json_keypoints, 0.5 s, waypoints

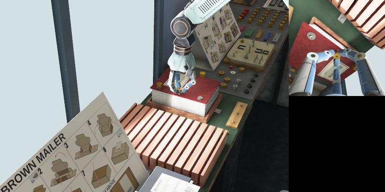R 469 133 99, 1 1 -100, 92 39 1, 15, tips 0 -15 146, 14 7 145, -13 7 146. Base. Camera -257 1131 894, 55 -62 -56, -74 -67 0
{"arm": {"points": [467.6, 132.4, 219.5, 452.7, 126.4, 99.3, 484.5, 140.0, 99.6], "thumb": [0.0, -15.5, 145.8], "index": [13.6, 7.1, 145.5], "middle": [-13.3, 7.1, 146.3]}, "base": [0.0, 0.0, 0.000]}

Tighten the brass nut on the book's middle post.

{"arm": {"points": [468.3, 133.5, 218.2, 461.0, 140.0, 98.2, 476.3, 127.0, 98.2], "thumb": [0.0, -7.3, 142.2], "index": [4.2, 3.4, 141.3], "middle": [-4.1, -0.4, 141.3]}}
